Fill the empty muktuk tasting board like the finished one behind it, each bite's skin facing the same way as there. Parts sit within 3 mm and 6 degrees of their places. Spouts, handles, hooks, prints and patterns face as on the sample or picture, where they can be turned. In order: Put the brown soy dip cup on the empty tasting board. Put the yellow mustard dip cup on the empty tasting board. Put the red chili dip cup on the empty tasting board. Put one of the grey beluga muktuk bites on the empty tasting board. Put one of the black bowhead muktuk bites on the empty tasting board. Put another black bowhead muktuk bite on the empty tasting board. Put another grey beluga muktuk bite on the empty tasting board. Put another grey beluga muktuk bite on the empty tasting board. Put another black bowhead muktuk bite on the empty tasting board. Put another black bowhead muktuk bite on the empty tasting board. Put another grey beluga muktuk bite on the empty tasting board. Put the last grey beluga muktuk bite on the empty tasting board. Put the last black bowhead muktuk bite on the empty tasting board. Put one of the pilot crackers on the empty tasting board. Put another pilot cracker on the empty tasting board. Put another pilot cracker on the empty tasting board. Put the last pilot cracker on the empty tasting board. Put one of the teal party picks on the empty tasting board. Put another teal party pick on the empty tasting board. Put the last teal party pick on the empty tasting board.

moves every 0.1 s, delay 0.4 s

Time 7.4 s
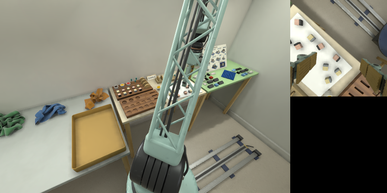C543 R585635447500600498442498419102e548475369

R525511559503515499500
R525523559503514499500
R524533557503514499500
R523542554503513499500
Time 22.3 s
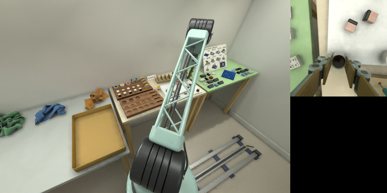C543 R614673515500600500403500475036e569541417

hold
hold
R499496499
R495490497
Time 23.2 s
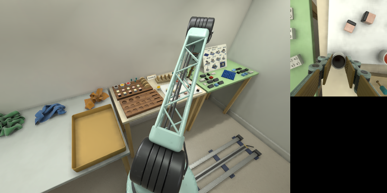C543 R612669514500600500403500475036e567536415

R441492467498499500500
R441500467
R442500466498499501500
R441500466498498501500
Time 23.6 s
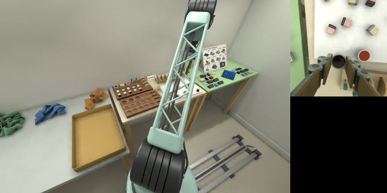C543 R598658506501600501403501474036e558518408

R441500466
R441501467498499502500
R442500467498499502500
R442500467
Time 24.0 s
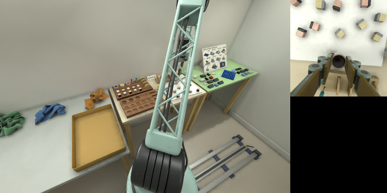C543 R571656492502600502404502473036e541498399

R441501467498499501500
R441501467
R441501467498498502500
R441500467
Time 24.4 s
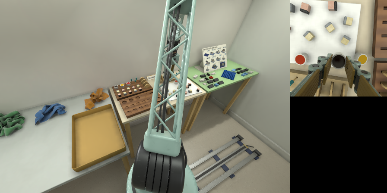C543 R547655478502600502404502471036e527488392

R441501467
R441501467498499502500
R441501467
R441500466
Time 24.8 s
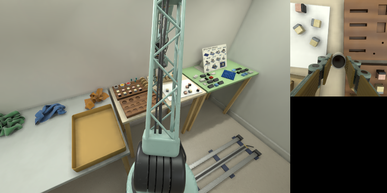C543 R526656467502600502405503470036e517482388

R440501466498499501500
R441501467
R441501467499498502500
R442504467
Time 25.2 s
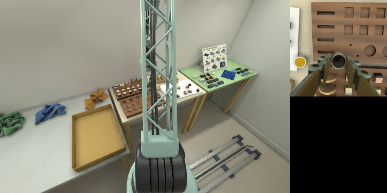C543 R502656454502600502405502468036e503477382

R443508468
R450519473498499502500
R459527478
R474525487
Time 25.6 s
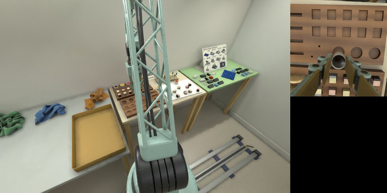C543 R478656440502600501406503467036e488473375

R487517492
R495507497
R498504500
hold
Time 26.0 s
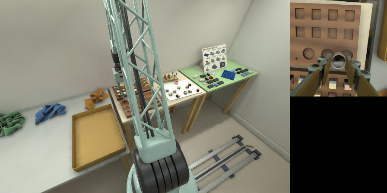C543 R456664428502600501406502466036e472476375

hold
hold
R500503500
R500506501
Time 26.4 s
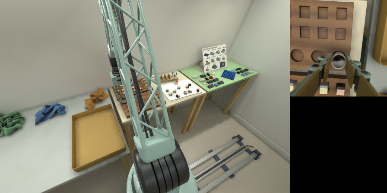C543 R454667427501600500406501466036e472477376

R500508501
R500508500
R500507500
R500506500
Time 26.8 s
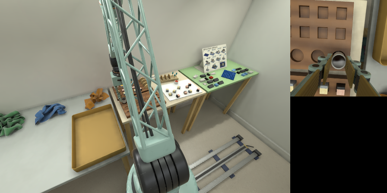C543 R454668427500600500406500466036e471478377

R500504500
R500503500500499500508
hold
R499501500500500500500
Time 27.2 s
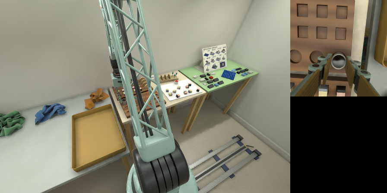C543 R454671427500600500406500466036e471480379

hold
R500500500
hold
hold
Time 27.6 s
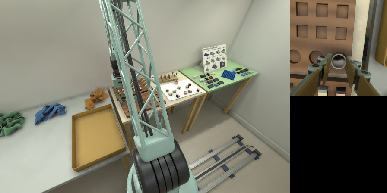C543 R454672427500600500406500465041e471480380

hold
R500496500
R500490500
R500479500
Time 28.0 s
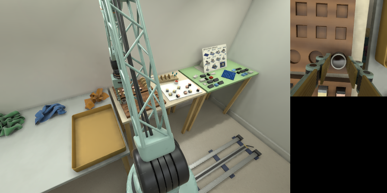C543 R454672427500600500406500465044e470481380

R502472502500501500506
R508474505501505500500
R516483511502510501500
R529493519503517501500
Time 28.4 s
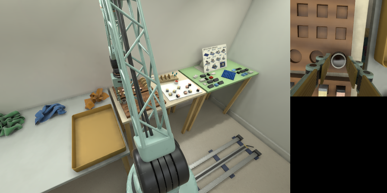C543 R454668427500600500406500465044e472478377

R542498527504524501500
R550500533506529500500
R553500535507531499500
R553500535507532498500
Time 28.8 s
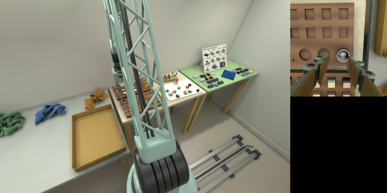C543 R460660432499600503402500478050e478473373

R553500536507532497500
R552500535507531496500
R551500534507530495500
R551500534507530494500
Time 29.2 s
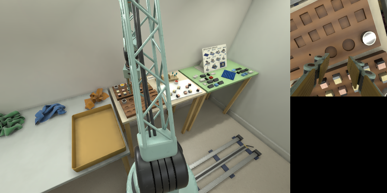C543 R479660443501600509401499515050e487474376

R552499534506531494500
R552499535506531493500
R554499537505532492500
R549503533505529492500
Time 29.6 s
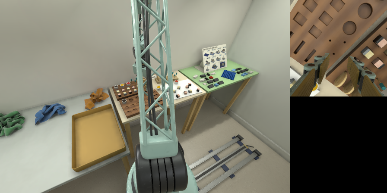C543 R500660457509598515417499556050e497476381

R542510528504524493500
R529514519503517494500
R516514512502510495500
R506509505
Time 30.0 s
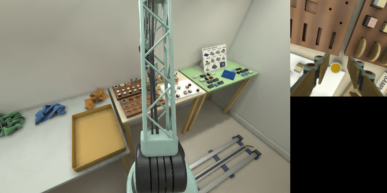C543 R524660472523596512453500588050e505484390

R501504502
hold
hold
R500501500501501500500
